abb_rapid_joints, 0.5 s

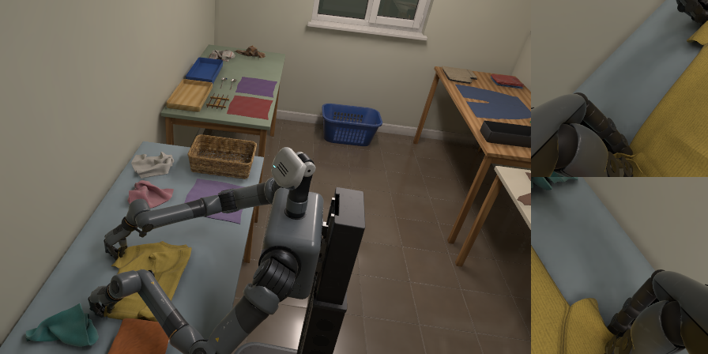R joints 49 25 -44 69 44 -56 11, 715 -77 818, 0 -1 -100, 87 50 0, 0, tips 16 36 125, 24 53 126, 6 52 125, -13 48 121. L joints 27 34 -33 96 25 -67 32, 640 172 819, 0 0 -100, -98 18 -1, 0, tips 16 -38 124, 24 -54 125, 6 -54 125, -13 -48 121. Torso joints 622. Base. Camera 51 1061 2098, 8 -82 -57, -98 -16 9
T_ROB_R: MoveAbsJ [48.7,25.3,-43.7,69.4,43.8,-55.8,10.8], vmax, fine, tool0;
T_ROB_R: g_MoveTo 0.1;
T_ROB_R: Set_thumb [16.4,35.8,124.7];
T_ROB_R: Set_index [23.9,52.6,125.6];
T_ROB_R: Set_middle [5.6,52.1,125.2];
T_ROB_R: Set_ring [-12.6,48.0,121.1];
T_ROB_L: MoveAbsJ [27.1,34.4,-33.0,96.5,25.4,-66.5,31.6], vmax, fine, tool0;
T_ROB_L: g_MoveTo 0.0;
T_ROB_L: Set_thumb [16.2,-37.9,124.2];
T_ROB_L: Set_index [24.0,-53.5,125.2];
T_ROB_L: Set_middle [5.6,-54.0,125.5];
T_ROB_L: Set_ring [-12.6,-47.7,120.5];
Set_torso [622.3];
Set_base [0.0,0.0,0.0];

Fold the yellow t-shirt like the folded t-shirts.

T_ROB_R: MoveAbsJ [48.1,26.0,-43.3,72.1,41.5,-57.7,14.6], vmax, fine, tool0;
T_ROB_R: g_MoveTo 0.2;
T_ROB_R: Set_thumb [20.5,70.3,108.6];
T_ROB_R: Set_index [21.9,31.5,116.5];
T_ROB_R: Set_middle [5.6,43.4,120.1];
T_ROB_R: Set_ring [-13.1,47.9,121.1];
T_ROB_L: MoveAbsJ [27.6,34.5,-32.7,97.1,26.2,-67.9,31.5], vmax, fine, tool0;
T_ROB_L: Set_thumb [21.3,-71.7,108.4];
T_ROB_L: Set_index [22.0,-34.2,116.3];
T_ROB_L: Set_middle [5.6,-43.0,119.8];
T_ROB_L: Set_ring [-12.1,-47.7,120.5];
